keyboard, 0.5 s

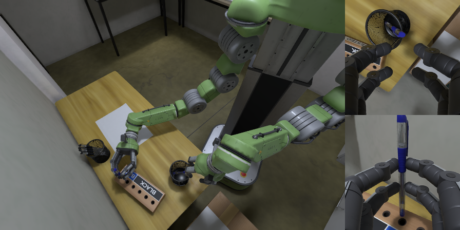R -232 667 189, -9 -1 -100, -100 -2 9, 4, tips 19 -10 146, 18 10 147, -18 9 146, -18 -11 147. L 66 613 175, -26 96 10, 90 27 -33, 27, tips 19 21 147, 18 -22 147, -18 -21 147, -18 22 147. Base. Camera 805, -3 82 58, 100 4 0

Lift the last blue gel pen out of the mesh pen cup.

R> a1 f14 x4 L> a12 f44 w6 q1
